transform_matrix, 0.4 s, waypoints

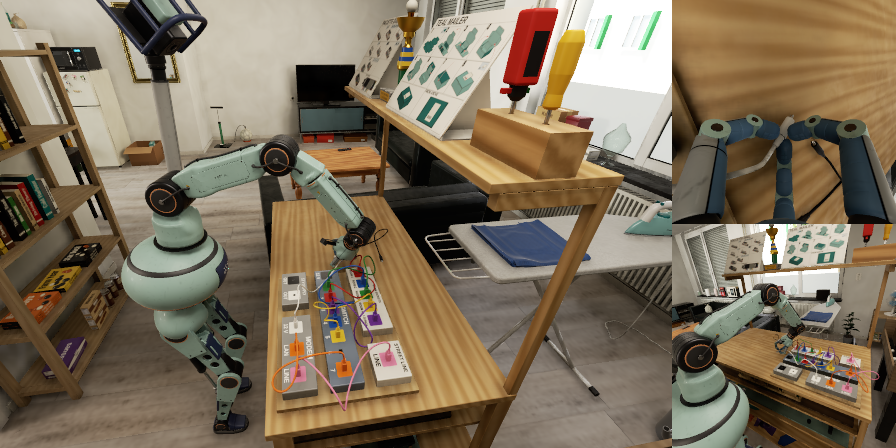R 520 12 850, -22 56 -80, 66 69 30, 11, tips 0 -14 132, 11 7 131, -11 7 131. Base. Camera 358 -978 1580, 13 86 -50, 99 -15 0
matrix: -0.719 0.658 -0.223 0.520 0.458 0.690 0.561 0.012 0.523 0.301 -0.797 0.850; gripper: 0.011; thumb: 0.000 -0.014 0.132; index: 0.011 0.007 0.131; middle: -0.011 0.007 0.131
base: 0.000 0.000 0.000

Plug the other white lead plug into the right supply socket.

matrix: -0.719 0.658 -0.224 0.520 0.457 0.690 0.561 0.012 0.524 0.301 -0.797 0.850; gripper: 0.006; thumb: 0.000 -0.012 0.131; index: 0.010 0.006 0.131; middle: -0.010 0.005 0.130
